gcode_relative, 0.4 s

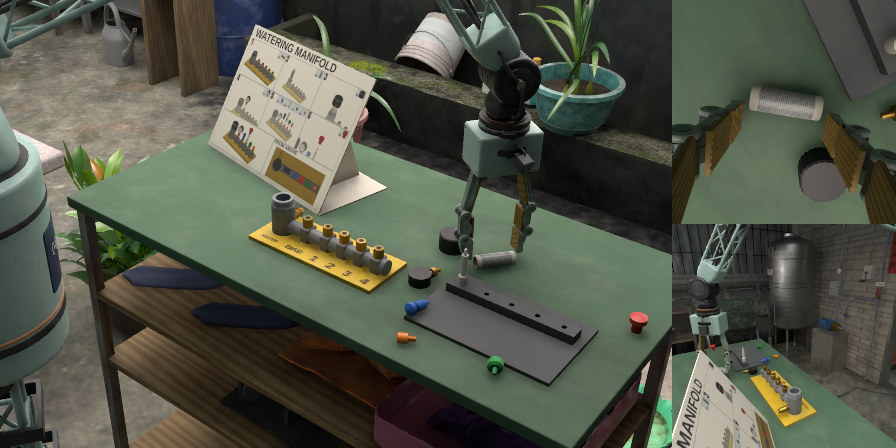R 927 -67 43, 1 0 -100, -100 4 -1, 90. Base. Camera 217 -1399 976, 25 82 -52, 96 -29 1

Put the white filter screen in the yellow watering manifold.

G91 G1 X-8.2 Y-1.2 Z17.0 A-2.2 B-1.3 C15.0 S89.6
